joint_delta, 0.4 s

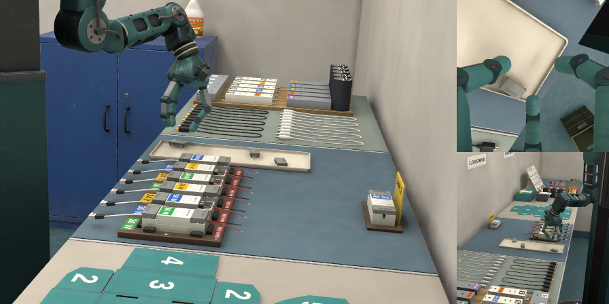R joints -22 -14 113 -33 -91 -130, 277 15 78, -26 -11 -96, -79 60 15, 56, tips 0 -36 153, 31 18 152, -31 18 152. Torso joints 828. Base. Camera -401 -1351 462, 49 82 -28, 86 -50 5

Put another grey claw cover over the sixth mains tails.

R425515422503595494501i500500500m500500500 B500500500
